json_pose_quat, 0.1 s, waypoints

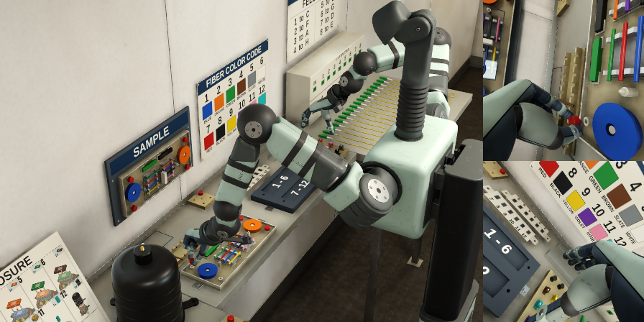R 428 -290 178, 0 1 -100, 100 0 0, 81, tips 13 -10 103, 18 89 104, 3 90 105, -11 90 102. L 503 300 44, 23 30 -93, -86 50 -5, 6, tips 13 -25 104, 13 -50 106, 6 -37 56, -8 -35 50. Base. Camera -364 1410 1194, 46 -72 -52, -85 -52 -2
{"right": {"position": [0.428, -0.290, 0.178], "rotation": [0.002, -0.707, -0.708, -0.002], "gripper": 0.081, "thumb": [0.013, -0.010, 0.103], "index": [0.018, 0.089, 0.104], "middle": [0.003, 0.090, 0.105], "ring": [-0.011, 0.090, 0.102]}, "left": {"position": [0.503, 0.300, 0.044], "rotation": [0.178, -0.493, 0.849, 0.071], "gripper": 0.006, "thumb": [0.013, -0.025, 0.104], "index": [0.013, -0.050, 0.106], "middle": [0.006, -0.037, 0.056], "ring": [-0.008, -0.035, 0.050]}, "base": [0.000, 0.000, 0.000]}

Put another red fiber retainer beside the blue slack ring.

{"right": {"rotation": [0.000, -0.707, -0.707, 0.000]}, "left": {"position": [0.503, 0.301, 0.041], "rotation": [0.178, -0.492, 0.849, 0.072], "gripper": 0.000, "thumb": [0.014, -0.032, 0.104], "index": [0.013, -0.044, 0.104]}, "base": [0.001, 0.000, 0.000]}
